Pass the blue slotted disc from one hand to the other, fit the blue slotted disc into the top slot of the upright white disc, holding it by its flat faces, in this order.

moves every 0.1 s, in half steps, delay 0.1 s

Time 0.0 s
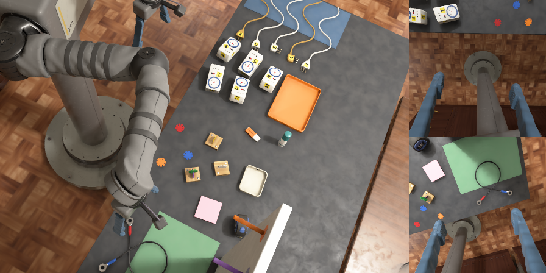C566 R477768315500600500443500418124e482722396 L479761449500600500443500418124e506705528

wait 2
R498500498498500502500
R494500494496502504500
R489498489494504506500
R485498483493504509500
R480496477491506511500
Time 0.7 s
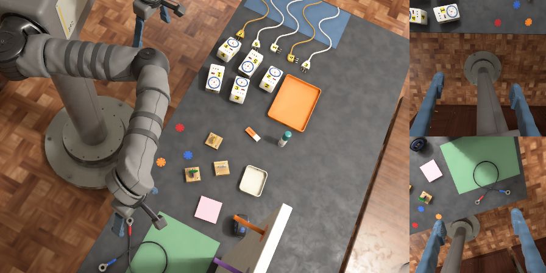C566 R476768314498600497442497419124e482724396 L479761449500600500443500418124e506705528

R476496474487506513500
R472492470483508515500
R468490468479508519500
R466486464477510522500e502552494
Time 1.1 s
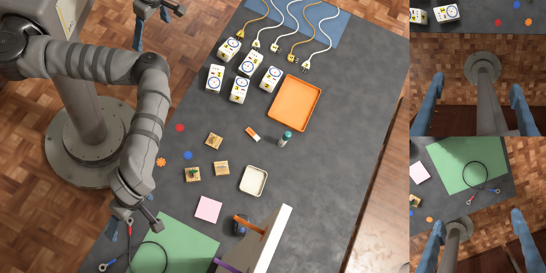C566 R472766309489599490439485422124e482729395 L479761449500600500443500418124e506705528

R465482462476510524500e501560492
R465476460472510526500e499564490
R465470462468510528500e497568492
R469466462464510532500e496572494
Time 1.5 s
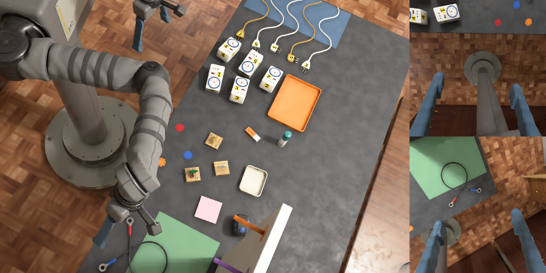C566 R465763303474594476438465429124e482740394 L479761449500600500443500418124e506705528

R472460466462508535500e492578495
R478454467460506535500e488582495
R484448473456504537500e484588493
R495444478452504539500e480592495
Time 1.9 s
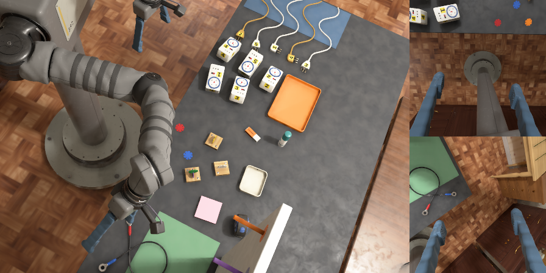C566 R461757297457581460444442441124e481750393 L479761449500600500443500418124e506705528

R505442486451502541500e474598496
R513442491447500542500e468600494
R518448497445498542500e459606493
R518454499443496540500e451608489
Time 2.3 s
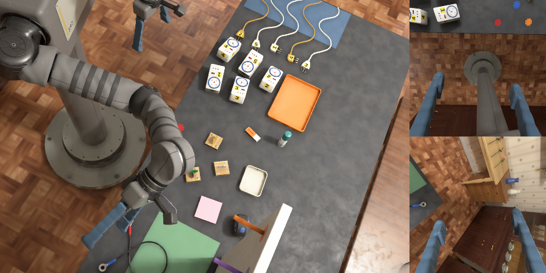C566 R461747294440554441460416463124e477766392 L479761449500600500443500418124e506705528

R514462499440496536500
R504468494438496532500
R491472491436494528500
R479472485434492526500e405608462
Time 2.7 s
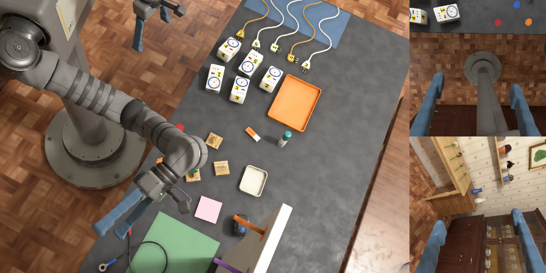C566 R463739294433512426483401500124e464789388 L479761449500600500443500418124e506705528

R469468486431490525500e393602457
R465460488429484525500e383596454
R468454498430478527500e368588449
R479446509430472529500e358580447
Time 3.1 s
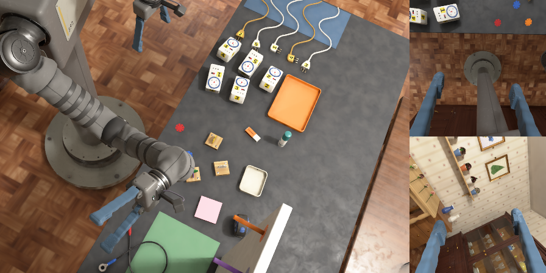C566 R458733292440471425496408539124e444806381 L479761449500600500443500418124e506705528

R496444524430466533500e350566446
R517446541432458537500e344554448
R542454557437448542500e338540449
R573468571443436550500e332524445
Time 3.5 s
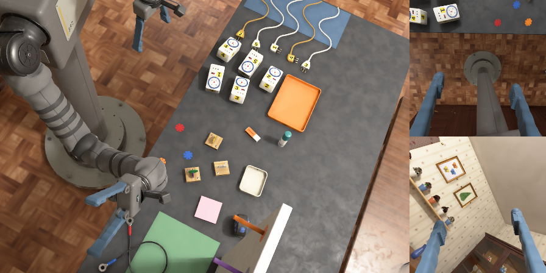C566 R458724296465432435500431572124e418816372 L479761449500600500443500418124e506705528

R616490581454420557500e333504437
R658520582472406564500e349482428
R690554578492398567500e381464424
R705586575511394569500e417452421
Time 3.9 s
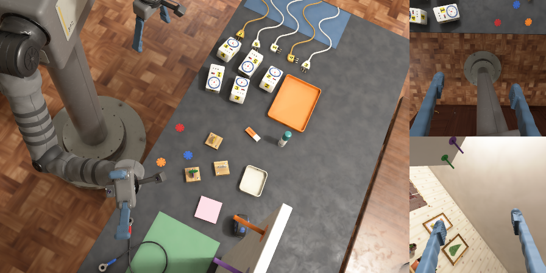C566 R475722308512415449484448584124e398817364 L479761449500600500443500418124e506705528

R706610581523394571500e445446421
R691628594533396570500e467442424
R664636613537398570500e481438427
R631640632541398567500e487436429
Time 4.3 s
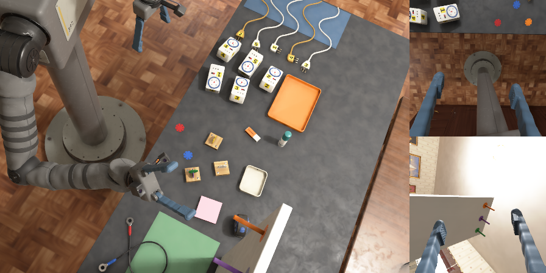C566 R514742324575441472461425554124e386806349 L479761449500600500443500418124e506705528

R592634646540400565500e493432430
R550624655540402563500e495428430
R513606660538404560500e498424432
R481586662532408554500e506424435
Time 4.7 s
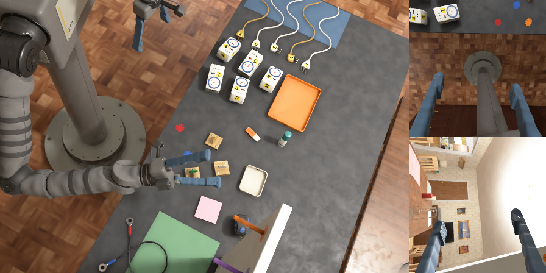C566 R530765350596476515474404512124e385796339 L479761449500600500443500418124e506705528

R456566659523410547500e516430445
R442550658510414535500e529440456
R436544657491416523500
R440548652470422506500
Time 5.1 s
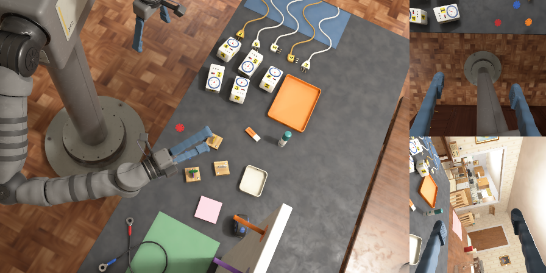C566 R522777379579495561500400492124e389787331 L479761449500600500443500418124e506705528

R449556638451428491500
R460564621443436480500
R471568602438440472500
R478572586438444470500
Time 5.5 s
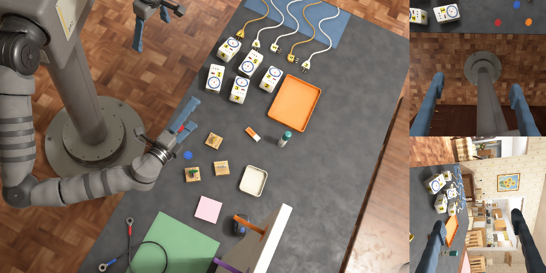C566 R514786401552511585496401515124e398784330 L479761449500600500443500418124e506705528

R478572568438444470500
R479574549438448474500
R482572531438448476500
R485570515440452478500
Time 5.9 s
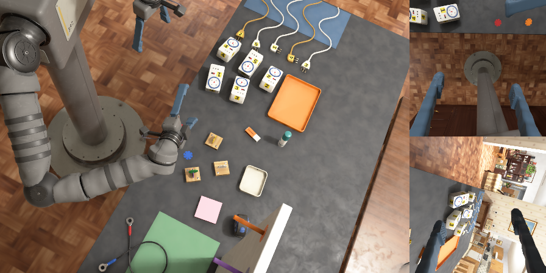C566 R509801415524540589466418546124e416780331 L479761449500600500443500418124e506705528

R488564501443452480500
R491558489445454482500
R496552474445458484500
R500544466447460485500
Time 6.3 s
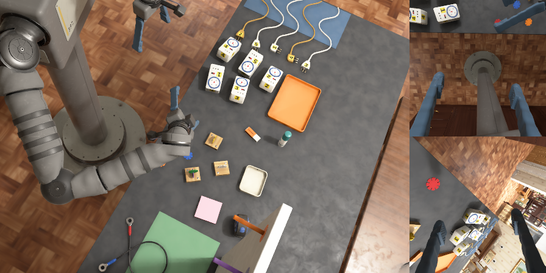C566 R507812415507566575442442557124e428773332 L479761449500600500443500418124e506705528

R503538456449464489500
R507530451451466491500
R511522447453470491500
R510514445455472493500
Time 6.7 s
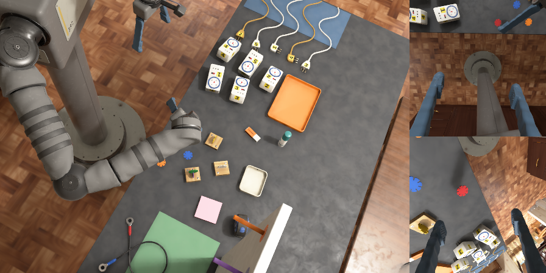C566 R508819407498585552426464557124e437764333 L479761449500600500443500418124e506705528

R512508443460476495500
R514504443462478495500
R514500445466480496500e527466508
R513496447468482496500e523470509
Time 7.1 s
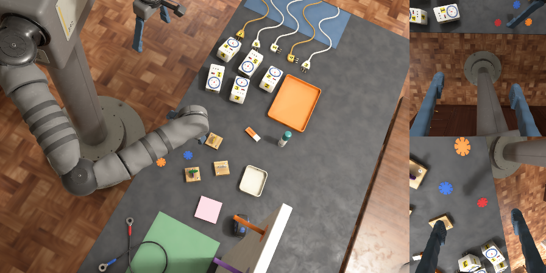C566 R510820398496595532418478553124e441758334 L479761449500600500443500418124e506705528

R511494453470486498500
R511492457474488498500
R512490463478490499500
R510492467482492499500
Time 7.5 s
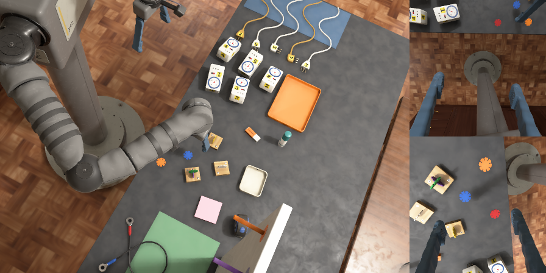C566 R512819389495599513412490547124e446752335 L479761449500600500443500418124e506705528

R506492474484494499500
R505494480488496499500
R503496486
R501498492496498500500
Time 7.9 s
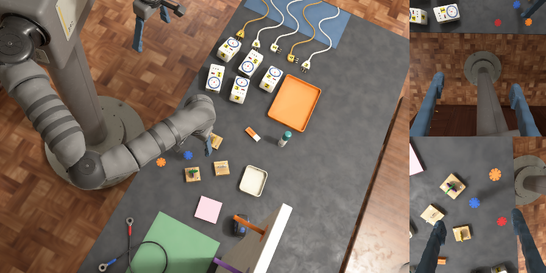C566 R513818385495600504411494545124e447749335 L479761449500600500443500418124e506705528

hold
R500500500
hold
hold
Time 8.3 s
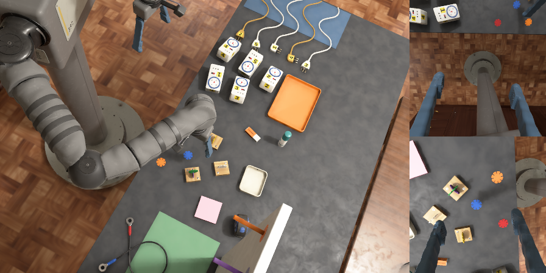C566 R513818384495600502410495544124e447749336 L479761449500600500443500418124e506705528

Le494484504
Le481454509
Le467424514
Le457410513
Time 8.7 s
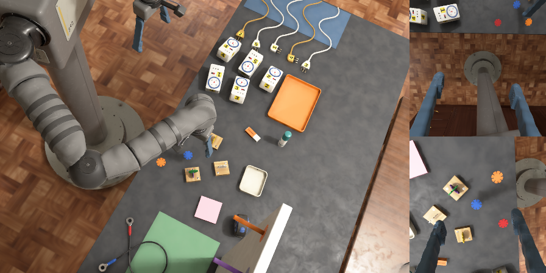C566 R513818384495600502410495544124e447749336 L479761449500600500443500418124e503698529

Le449406509
Le444408506
Le438410502
Le434412496
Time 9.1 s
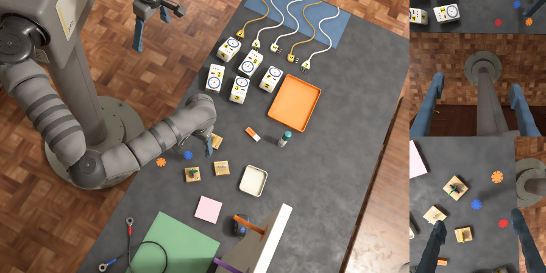C566 R513818384495600502410495544124e447749336 L479761449500600500443500418124e494682530

Le427414491
Le423418485
Le418422479
R500502500500500500460 L500502498498496500460e424434479
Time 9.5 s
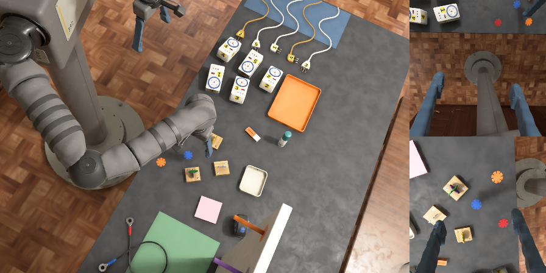C566 R513818384495600502410495544124e447749336 L479761449500600500443500418124e481668528

R500514500500500500460 L500516494490484505460e457464493
R500528500500500500460 L501532488482470507460
R500540500500500500460 L503548482473456512460
R500544500500500500460 L504554474469446514460
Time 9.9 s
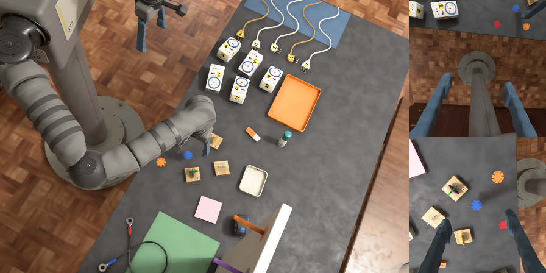C566 R513822384495600503410494544084e447751336 L479766448497600491456491411084e477664528

R500544500500500498460 L512554463465442514460
R502542500500500500460 L523552452465440514460e527524510
R502538500500500500473 L536550441465442514460e524522494
R500536500 L546550435465442514500e521518477
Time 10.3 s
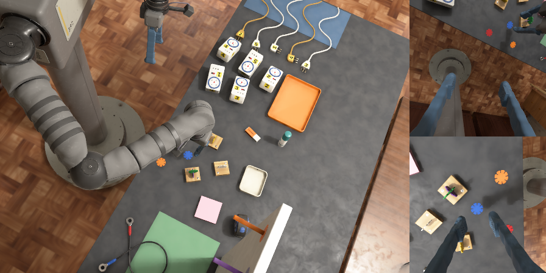C566 R513828384495600503410495544038e447754336 L481774441495596473487472405083e481668531

R500530500 L554554432465442514460e515512459
R500524500 L554560432465440514461e502502432
R500516500 L554568430463440514500
L548570435465444512500
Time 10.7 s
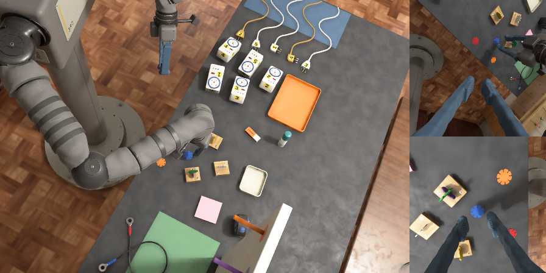C566 R513834384495600503410494544036e447757337 L491786428500587450528452417013e484671520

L539560447470454508500e476500375
L530548462478466503500e494516412
L524542472482472501500e515532447
L520544475486474501500e525540460
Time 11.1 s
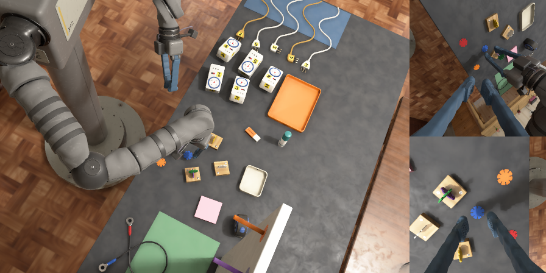C566 R513834384495600502410494544036e447757337 L496795420509579439548443434013e483673503

L516546475486474501500e530546464
L512570465478466501500e547578453
L505600458470456502500e577632451
L489622459464446498500e599694457
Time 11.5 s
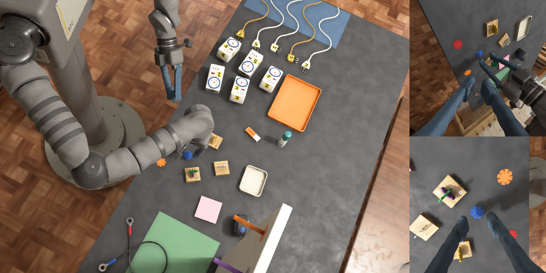C566 R513834384495600502410494544036e447757337 L499804415518573434559438448013e487680498

L474628472464444494500e592734462
L453614493465448484500e573760479
L441592512468454476500e544772491
L438562530474460464500e515774511
